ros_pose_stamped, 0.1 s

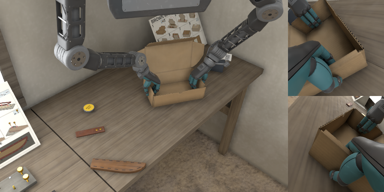R 196 -305 16, -1 0 -100, -23 97 0, 4, tips 17 40 123, 20 59 124, 4 58 124, -12 56 120. L 175 -36 32, -1 18 -98, -10 98 18, 5, tips 15 -36 122, 20 -54 122, 4 -57 121, -13 -61 121. Base. Camera -913 240 966, 74 -17 -65, -21 -98 1
right_pose: {position: {x: 0.1956, y: -0.3047, z: 0.0157}, orientation: {x: 0.116, y: -0.993, z: -0.001, w: 0.003}}
right_gripper: {position: 0.0037}
right_thumb: {thumb_x: 0.0173, thumb_y: 0.0396, thumb_z: 0.1225}
right_index: {index_x: 0.0204, index_y: 0.0591, index_z: 0.1236}
right_middle: {middle_x: 0.0043, middle_y: 0.0575, middle_z: 0.1235}
right_ring: {ring_x: -0.0123, ring_y: 0.0562, ring_z: 0.1204}
left_pose: {position: {x: 0.1750, y: -0.0361, z: 0.0316}, orientation: {x: 0.050, y: -0.995, z: -0.092, w: 0.003}}
left_gripper: {position: 0.0045}
left_thumb: {thumb_x: 0.0153, thumb_y: -0.0360, thumb_z: 0.1218}
left_index: {index_x: 0.0202, index_y: -0.0544, index_z: 0.1218}
left_middle: {middle_x: 0.0040, middle_y: -0.0567, middle_z: 0.1214}
left_ring: {ring_x: -0.0127, ring_y: -0.0610, ring_z: 0.1213}
base: {forward: 0.0000, left: 0.0000, turn_left: 0.000}

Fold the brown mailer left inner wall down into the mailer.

right_pose: {position: {x: 0.1948, y: -0.3030, z: 0.0099}, orientation: {x: 0.116, y: -0.993, z: 0.001, w: 0.001}}
right_gripper: {position: 0.0000}
right_thumb: {thumb_x: 0.0170, thumb_y: 0.0561, thumb_z: 0.1157}
right_index: {index_x: 0.0202, index_y: 0.0505, index_z: 0.1210}
right_middle: {middle_x: 0.0045, middle_y: 0.0545, middle_z: 0.1221}
right_ring: {ring_x: -0.0123, ring_y: 0.0560, ring_z: 0.1203}
left_pose: {position: {x: 0.1753, y: -0.0393, z: 0.0296}, orientation: {x: 0.049, y: -0.995, z: -0.088, w: 0.002}}
left_gripper: {position: 0.0000}
left_thumb: {thumb_x: 0.0204, thumb_y: -0.0700, thumb_z: 0.1047}
left_index: {index_x: 0.0196, index_y: -0.0414, index_z: 0.1167}
left_middle: {middle_x: 0.0040, middle_y: -0.0529, middle_z: 0.1207}
left_ring: {ring_x: -0.0127, ring_y: -0.0587, ring_z: 0.1212}
